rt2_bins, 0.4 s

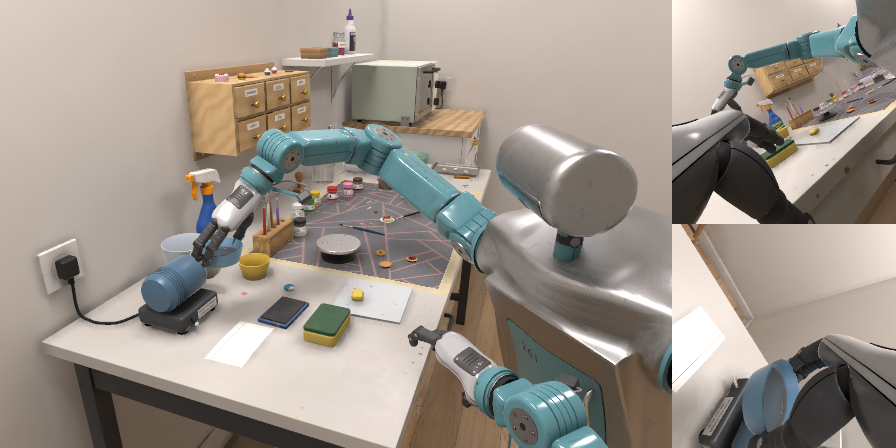R 681 -383 907, 29 -35 -89, 78 62 1, 71, tips 16 3 124, 21 90 126, 4 89 125. L 406 -34 799, -15 -63 -77, -29 77 -57, 96, tips 15 12 123, 21 -105 124, 4 -106 125. Camera 814 469 1293, -37 -85 -37, -92 40 0

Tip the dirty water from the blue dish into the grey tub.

0 149 59 135 128 130 74 109 128 128 128 128 129 128 128 128 128 128 128 128 128 128 128 0 128 128 128 128 128 128 128 128 128
